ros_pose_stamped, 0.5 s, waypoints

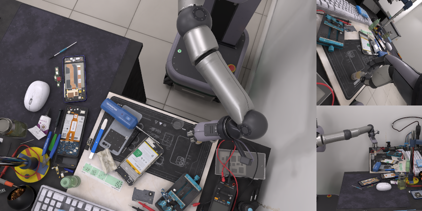R 580 59 79, 0 0 -100, 33 -95 0, 22, tips 13 23 104, 20 57 105, 5 58 105, -9 34 55. Camera 718 -20 912, -22 -9 -97, -35 94 -1
pose: {position: {x: 0.5798, y: 0.0591, z: 0.0787}, orientation: {x: -0.986, y: -0.165, z: 0.000, w: 0.000}}
gripper: {position: 0.0221}
thumb: {thumb_x: 0.0128, thumb_y: 0.0230, thumb_z: 0.1039}
index: {index_x: 0.0199, index_y: 0.0573, index_z: 0.1049}
middle: {middle_x: 0.0049, middle_y: 0.0581, middle_z: 0.1047}
ring: {ring_x: -0.0085, ring_y: 0.0336, ring_z: 0.0546}

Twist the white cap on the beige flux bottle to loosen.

pose: {position: {x: 0.5799, y: 0.0586, z: 0.0676}, orientation: {x: -0.986, y: -0.165, z: 0.000, w: 0.001}}
gripper: {position: 0.0172}
thumb: {thumb_x: 0.0127, thumb_y: 0.0259, thumb_z: 0.1046}
index: {index_x: 0.0199, index_y: 0.0545, index_z: 0.1052}
middle: {middle_x: 0.0049, middle_y: 0.0545, middle_z: 0.1051}
ring: {ring_x: -0.0081, ring_y: 0.0336, ring_z: 0.0558}
